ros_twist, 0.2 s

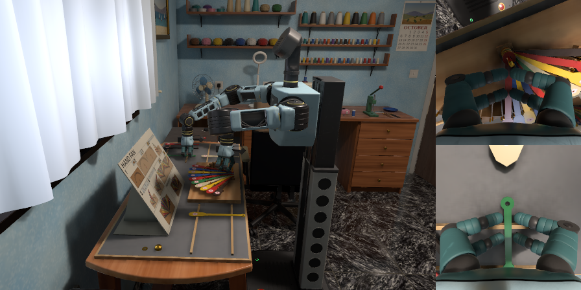R 541 -291 9, 0 0 -100, 0 100 0, 13, tips 19 -15 109, 19 15 109, -19 15 109, -19 -14 109. L 329 18 60, 4 13 -99, 33 93 14, 1, tips 19 9 108, 19 -8 108, -19 -9 107, -19 9 108. Base. Camera 320 1376 662, 3 -95 -32, -100 -3 1

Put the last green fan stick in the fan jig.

right_twist: {linear: {x: 0.000, y: 0.000, z: 0.000}, angular: {x: 0.00, y: 0.00, z: 0.00}}
right_gripper: {position: 0.003}
right_thumb: {thumb_x: 0.000, thumb_y: 0.013, thumb_z: 0.000}
right_index: {index_x: 0.000, index_y: -0.013, index_z: 0.000}
right_middle: {middle_x: 0.000, middle_y: -0.012, middle_z: 0.000}
right_ring: {ring_x: 0.000, ring_y: 0.013, ring_z: 0.000}
left_twist: {linear: {x: 0.000, y: 0.000, z: 0.000}, angular: {x: 0.00, y: 0.00, z: 0.00}}
left_gripper: {position: 0.000}
left_thumb: {thumb_x: 0.000, thumb_y: 0.010, thumb_z: 0.008}
left_index: {index_x: 0.000, index_y: -0.015, index_z: 0.008}
left_middle: {middle_x: 0.000, middle_y: -0.020, middle_z: 0.012}
left_ring: {ring_x: 0.000, ring_y: 0.026, ring_z: 0.018}
cmd_vel: {linear: {x: 0.000, y: 0.000}, angular: {z: 0.00}}
